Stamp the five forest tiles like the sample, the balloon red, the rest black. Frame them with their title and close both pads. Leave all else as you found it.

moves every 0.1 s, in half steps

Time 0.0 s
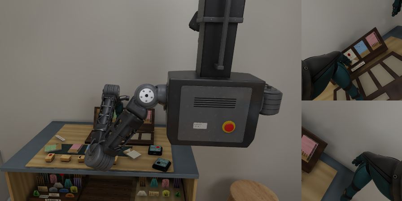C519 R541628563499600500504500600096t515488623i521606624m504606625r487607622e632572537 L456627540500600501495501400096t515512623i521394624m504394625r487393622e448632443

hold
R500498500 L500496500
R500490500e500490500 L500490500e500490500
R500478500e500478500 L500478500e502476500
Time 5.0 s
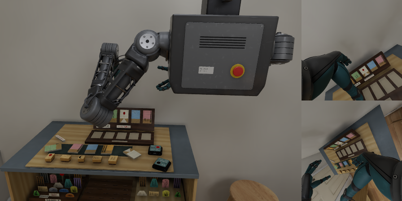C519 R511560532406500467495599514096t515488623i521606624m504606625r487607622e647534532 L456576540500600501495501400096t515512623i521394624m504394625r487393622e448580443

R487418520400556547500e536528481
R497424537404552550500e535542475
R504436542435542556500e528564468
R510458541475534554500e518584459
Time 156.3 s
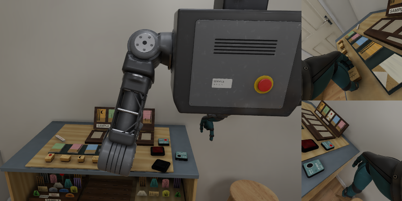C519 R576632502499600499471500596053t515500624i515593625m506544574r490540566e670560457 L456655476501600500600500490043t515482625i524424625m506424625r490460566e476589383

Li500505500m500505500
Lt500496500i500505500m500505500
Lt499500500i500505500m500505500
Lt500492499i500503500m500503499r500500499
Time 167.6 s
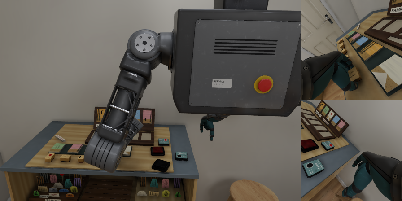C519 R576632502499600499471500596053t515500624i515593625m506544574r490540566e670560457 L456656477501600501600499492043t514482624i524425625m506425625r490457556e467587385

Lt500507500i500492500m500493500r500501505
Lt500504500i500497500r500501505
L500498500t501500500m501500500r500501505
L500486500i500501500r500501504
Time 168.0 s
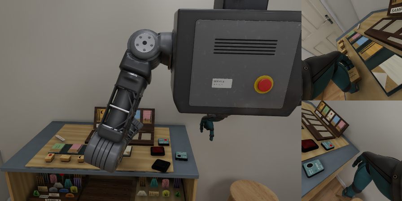C519 R576632502499600499471500596053t515500624i515593625m506544574r490540566e670560457 L456655477501600501600499492053t515488624i524420625m506419625r490459563e467587385

L500470500r500501504
L498458500500504500500t500499500e483490492
L494456501500512500500
L486468500500522500500
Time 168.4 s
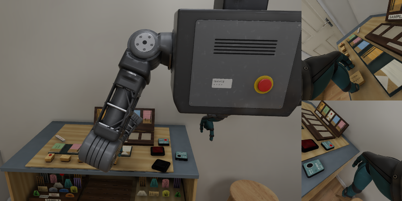C519 R576632502499600499471500596053t515500624i515593625m506544574r490540566e670560457 L455647477500600501599500487053t515487624i524420625m507420625r490460566e464585384

L482482499500532500500
L482494499500538500500
L480498501500540500500
L478500501500540500500e447454483
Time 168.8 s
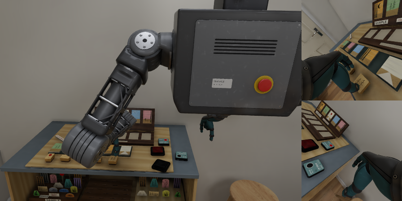C519 R576632502499600499471500596053t515500624i515593625m506544574r490540566e670560457 L451646477500600500593500464052t515487624i524420625m507420625r490460566e455578379

L478502499500540500500e445450486
L478502499500540500500e448448489
L478502499500540500500e450446491
L478500501500540500500e449444495
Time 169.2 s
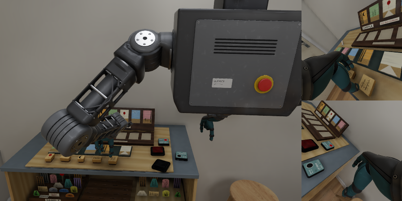C519 R576632502499600500471500596053t515500624i515593625m506544574r490540566e670560457 L446646477500600500577500436052t515487624i524420625m507420625r490460566e444568377

L478500499500540500500
L480500499500542500500
L480502499502542500500
L478502501502540500500
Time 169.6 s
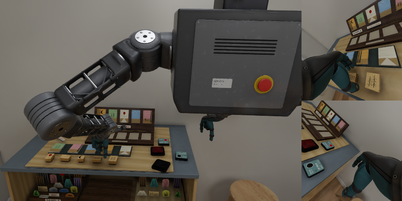C519 R576632502499600499471500596053t515500624i515593625m506544574r490540566e670560457 L443646477500600500558500418052t515487624i524420625m507420625r490460566e435556378

L478502501500540500500
L478500501500540500500
L478500499500540500500
L478500499500540498500e471456522
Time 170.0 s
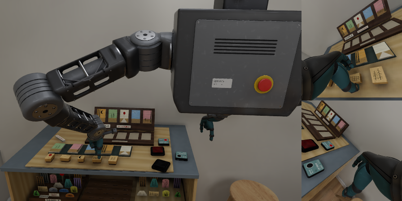C519 R576632502499600499471500596053t515500624i515593625m506544574r490540566e670560457 L438647477500600501528501404052t515487624i524420625m507420625r490460566e427545382

L478502501500538500500e477464520
L482502501500534500500e488480512
L486500500500528500500e496492503
L490500499500520500500e501498496
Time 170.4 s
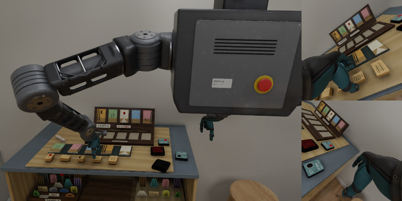C519 R576632502499600499471500596053t515500624i515593625m506544574r490540566e670560457 L434647477500600501506501400052t515487624i524420625m507420625r490460566e424540385

L494502499500512500500e502502498
hold
hold
hold
L508506499500502500500t500497500i500502500m500502500
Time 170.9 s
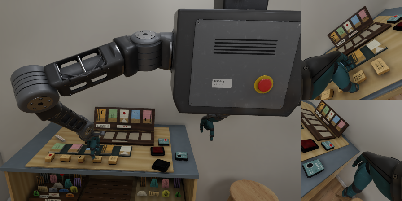C519 R576632502499600499471500596053t515500624i515593625m506544574r490540566e670560457 L433647477500600501502501400052t515487624i524420625m507420625r490460566e424540384

L516514500t501488499i499506500m500506499r500500498
L516526500t500496500i500502500m500502500r501500500
L508534501t501486498i500508499m500508498r500500498
L502532500t499503500i501500500m500500501r500500501
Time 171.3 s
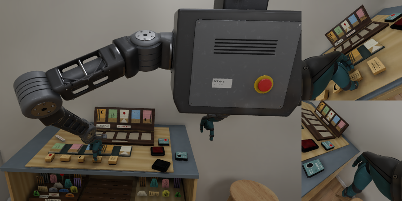C519 R576632502499600499471500596053t515500624i515593625m506544574r490540566e670560457 L436652477500600501501501400040t516479624i524424625m507424625r490460565e425545385

L500524500m500499500
L500514500m500497501
Li500499500
hold
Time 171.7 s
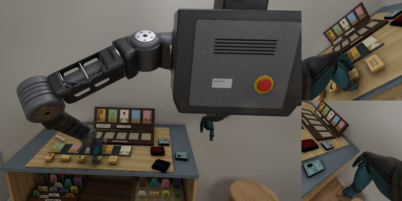C519 R576632502499600499471500596053t515500624i515593625m506544574r490540566e670560457 L436655477500600501501501400044t515482624i524424625m507423625r490460566e426547385

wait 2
Lt500495500i500505500m500505500
hold
Lm500505500
Lt500496500i500505500m500505500
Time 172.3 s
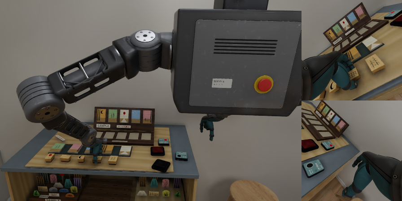C519 R576632502499600499471500596053t515500624i515593625m506544574r490540566e670560457 L436655477500600501501501400034t515478624i524429625m507429625r490460566e426547385

Lm500505500
Lt500497500i500504500m500505500
Lt500497500i500505500m500506500
Lt500501500m500501500
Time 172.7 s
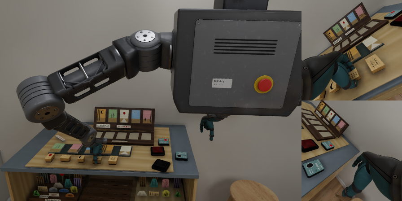C519 R576632502499600499471500596053t515500624i515593625m506544574r490540566e670560457 L436655477500600501501501400027t515476624i524434625m507434626r490460566e426547385

Lt500495499i499502500m500503499
Lt502480495i498507498m499509496r500500498
L500500498t504467488i498513495m499515493r500500497
Lt504464486i498517494m499517492
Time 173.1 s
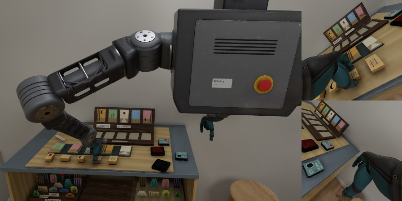C519 R576632502499600499471500596053t515500624i515593625m506544574r490540566e670560457 L436655477500600501501501400024t515473624i524434625m506434625r490459564e426547385

Lt504465486i498518494m499518492r500500497
Lr500500497
L500498500
L500488500r500500497
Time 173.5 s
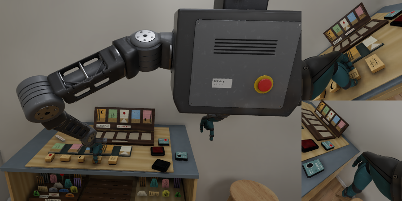C519 R576632502499600499471500596053t515500624i515593625m506544574r490540566e670560457 L436655477500600501501501400024t515473624i524434625m506435625r490459560e426547385

L502474500500502500500
L514458500
L534448499500504500500t503465486r500499498
L564458495500508500500
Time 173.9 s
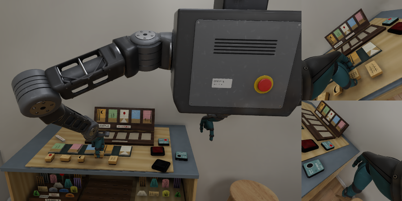C519 R576632502499600499471500596053t515500624i515593625m506544574r490540566e670560457 L441646476500600501499501400024t515473624i524434625m506435625r490459558e425543383

L588476491500512500500
L602490493500512500500r500499499
L606498493500512500500
L608502493500514498500
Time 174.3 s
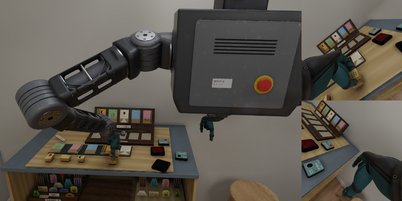C519 R576632502499600499471500596053t515500624i515593625m506544574r490540566e670560457 L461644474500600501490501400024t515473624i524435625m506435625r490458556e430548378

L608502491500514498500
L606502493500514500500
L608502493500514500500
L608502493500514500500
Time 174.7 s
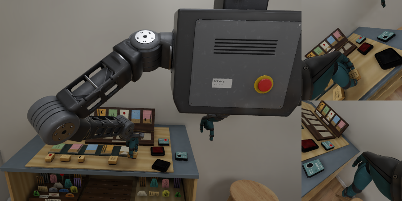C519 R576632502499600499471500596053t515500624i515593625m506544574r490540566e670560457 L484644473500600501480501402024t515473624i524435625m506435625r490458556e437558376

L606502491500514498500e533546505
L604502491500514498500e535546507
L598502492500512500500e539546506
L586502494500510500500e539542504
